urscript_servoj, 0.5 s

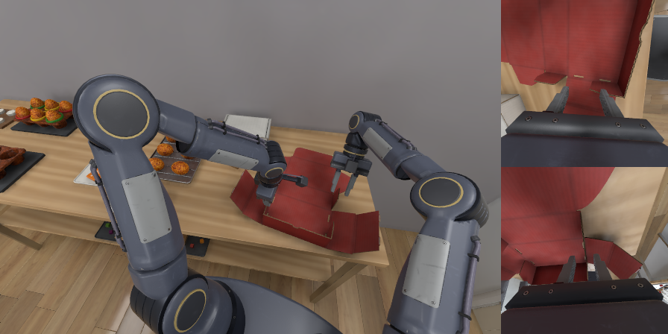R joints -3 67 26 44 -30 109 27, 533 -95 953, -52 0 -85, 0 -100 0, 34. L joints -6 25 17 117 -47 43 -36, 431 116 954, 24 -1 -97, -97 0 -24, 60. Torso joints 516. Base. Camera 45 30 1527, 61 25 -75, 38 -93 0
servoj([-0.0567, 1.1759, 0.4460, 0.7677, -0.5182, 1.9021, 0.4772]) # right
rq_move(176) # right
servoj([-0.1083, 0.4294, 0.2918, 2.0350, -0.8179, 0.7548, -0.6211]) # left
rq_move(117) # left
set_torso([0.516])
set_base([0.000, 0.000, 0.0000])

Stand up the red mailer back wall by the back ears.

servoj([-0.0771, 1.3764, 0.4093, 0.4989, -0.5340, 2.0000, 0.3803]) # right
rq_move(206) # right
servoj([-0.1104, 0.4313, 0.2870, 2.0419, -0.8275, 0.7457, -0.6109]) # left
rq_move(116) # left
